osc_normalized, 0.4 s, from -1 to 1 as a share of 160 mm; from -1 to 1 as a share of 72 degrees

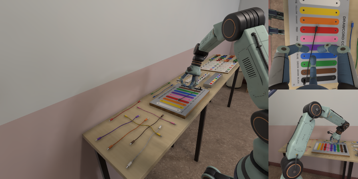R 397 -235 87, 9 41 -91, 88 -46 -12, 25, tips 0 -21 133, 18 10 133, -18 10 133. Base. Camera 53 584 495, 66 -62 -42, -72 -69 -9

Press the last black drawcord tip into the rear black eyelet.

[0.060, 0.270, -0.047, 0.023, -0.255, 0.455, 0.64, 0.000, 0.000, 0.000, 0.000, 0.000, 0.000, 0.000, 0.000, 0.000, 0.000, 0.000, 0.000]
